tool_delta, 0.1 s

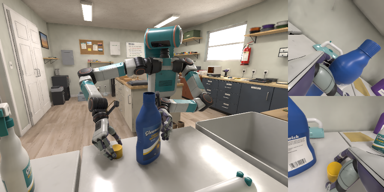R -113 340 479, 57 82 -11, -18 -1 -98, 68, tips 15 6 122, 24 89 123, 6 89 123, -9 32 78, -18 32 69. L 33 242 482, -72 17 -67, -68 0 73, 93, tips 15 9 122, 21 -104 119, 4 -104 123, -13 -104 120, -28 -101 99. Camera 368, 0 24 97, 100 0 0

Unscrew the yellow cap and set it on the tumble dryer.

R512497480500500500501t501500500i500500500m500500500r500500499l500501501 L500499470500500500499t500500500i500501500m500500500r500500500l500500500
